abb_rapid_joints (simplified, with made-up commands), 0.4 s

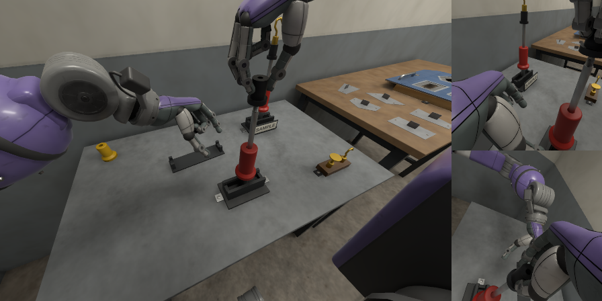R joints 26 112 40 119 139 -69 -23, 379 -202 328, 0 1 -100, 43 90 1, 17, tips 15 29 124, 24 61 125, 6 61 125, -10 43 56. L joints 116 26 -74 110 87 -53 49, 432 -134 195, -39 -42 -82, -70 71 -3, 44, tips 15 -6 124, 15 -87 125, 6 -44 74, -10 -40 66. Torso joints 303. Base. Camera 189 -38 426, 61 -33 -72, -48 -88 0
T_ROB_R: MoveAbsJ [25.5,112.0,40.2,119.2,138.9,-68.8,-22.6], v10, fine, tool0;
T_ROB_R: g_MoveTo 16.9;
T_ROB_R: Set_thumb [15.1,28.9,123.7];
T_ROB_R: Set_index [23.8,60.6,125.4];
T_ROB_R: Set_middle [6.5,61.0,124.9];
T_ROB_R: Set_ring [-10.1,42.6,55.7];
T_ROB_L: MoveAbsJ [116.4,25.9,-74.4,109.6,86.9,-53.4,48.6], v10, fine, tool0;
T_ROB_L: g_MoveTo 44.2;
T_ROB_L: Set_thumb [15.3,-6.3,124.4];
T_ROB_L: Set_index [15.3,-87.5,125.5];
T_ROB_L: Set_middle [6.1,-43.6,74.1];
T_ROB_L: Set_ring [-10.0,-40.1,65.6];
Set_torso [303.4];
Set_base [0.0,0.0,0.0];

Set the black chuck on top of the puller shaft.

T_ROB_R: MoveAbsJ [25.1,110.4,39.3,120.7,137.8,-67.5,-22.5], v30, fine, tool0;
T_ROB_R: g_MoveTo 2.2;
T_ROB_R: Set_thumb [17.0,48.8,117.1];
T_ROB_R: Set_index [21.7,49.7,121.5];
T_ROB_R: Set_middle [6.0,51.1,120.7];
T_ROB_R: Set_ring [-10.1,42.6,55.6];
T_ROB_L: MoveAbsJ [116.4,25.9,-74.4,109.5,86.9,-53.4,48.5], v10, fine, tool0;
T_ROB_L: g_MoveTo 44.3;
T_ROB_L: Set_thumb [15.3,-6.1,124.2];
T_ROB_L: Set_index [15.0,-88.0,125.5];
T_ROB_L: Set_middle [6.1,-43.9,74.3];
T_ROB_L: Set_ring [-10.1,-40.8,65.1];
Set_base [-0.1,0.0,0.0];
